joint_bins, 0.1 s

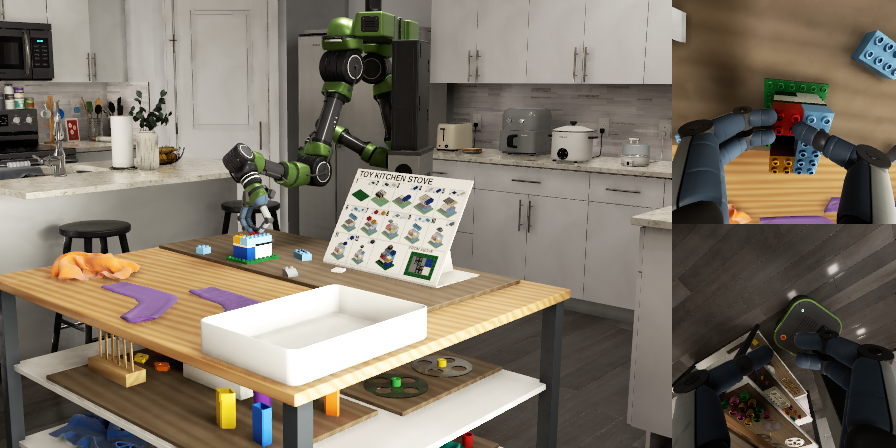R joints 0 -23 141 23 -85 147, 346 -175 995, 0 0 -100, -79 -62 0, 21, tips 0 -19 129, 12 18 131, -12 18 131. L joints 68 18 89 137 101 76, 198 709 952, -3 1 -100, -90 43 3, 15, tips 0 17 129, 12 -15 130, -12 -15 130. Torso joints 710. Base. Camera -762 2923 1410, 30 -94 -18, -95 -30 0

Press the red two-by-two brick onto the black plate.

128 128 128 128 128 128 41 128 128 128 128 128 128 128 128 128 128 129 129 128 129 127 38 128 128 128 128 128 128 128 128 128 128 128 128 128
